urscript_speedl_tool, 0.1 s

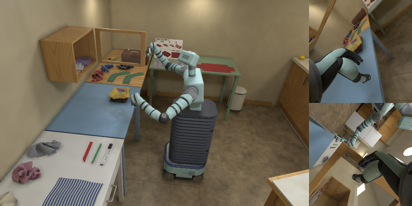R -80 771 2091, -86 17 -48, 49 0 -87, 22, tips 13 22 104, 17 56 106, 4 57 105. L -133 1086 1639, -4 99 13, 32 14 -94, 42, tips 12 -12 104, 18 -67 105, 4 -67 105. Base. Camera 1227, 3 54 84, 100 -5 0

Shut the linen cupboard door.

speedl(in_tool([0.000, 0.000, 0.000, 0.00, 0.00, 0.00]), a=5) # right
rq_move(213) # right
set_thumb([0.000, 0.010, 0.000]) # right
set_index([0.000, -0.017, 0.001]) # right
set_middle([0.000, -0.014, 0.000]) # right
speedl(in_tool([0.000, 0.000, 0.000, 0.00, 0.00, 0.00]), a=5) # left
rq_move(120) # left
set_thumb([0.000, 0.000, 0.000]) # left
set_index([0.000, 0.000, 0.000]) # left
set_middle([0.000, 0.000, 0.000]) # left
set_base([0.000, 0.000, 0.00])
